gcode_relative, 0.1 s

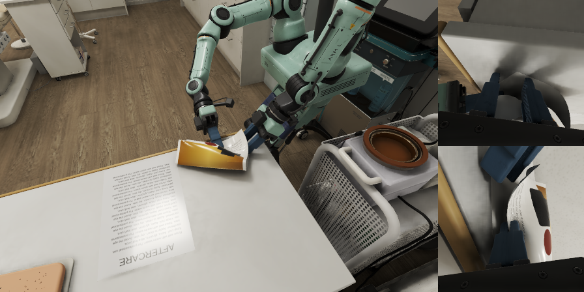R 420 316 796, -1 95 -31, 3 32 95, 2. L 338 340 799, 61 -8 -78, 13 99 0, 34. Camera 553 759 1308, -20 -64 -74, -95 33 -3

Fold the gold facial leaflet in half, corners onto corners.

T1 G91 G1 X0.2 Y0.2 Z3.0 A0.0 B0.0 C0.0 S0.0
T2 G91 G1 X-0.1 Y-0.1 Z-0.9 A0.0 B0.0 C0.0 S34.4
